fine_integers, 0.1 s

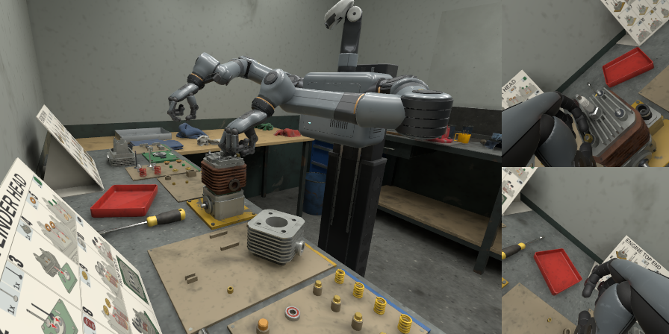R 529 -327 236, 0 0 -100, 100 -10 0, 9, tips 17 28 107, 26 64 109, 6 43 74, -13 40 67. L 521 -7 178, 0 0 -100, -98 21 0, 6, tips 17 -30 108, 25 -62 109, 6 -44 75, -13 -40 66. Base. Camera 977 584 379, -62 -73 -29, -77 64 4
52889,-32687,23625,-23258,-21070,57,910,1743,2829,10727,2556,6449,10873,560,4328,7444,-1310,4022,6662,52131,-696,17765,-19669,24446,43,625,1748,-3017,10751,2532,-6202,10883,560,-4381,7506,-1311,-4026,6637,0,0,0

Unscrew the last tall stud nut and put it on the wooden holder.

52903,-32686,23620,-23258,-21071,57,911,1752,2742,10729,2565,6444,10877,560,4349,7409,-1320,4021,6609,52148,-726,17745,-19717,24506,-105,0,1748,-3506,10750,2534,-5714,10880,560,-4384,7458,-1312,-4028,6596,2,-1,-1
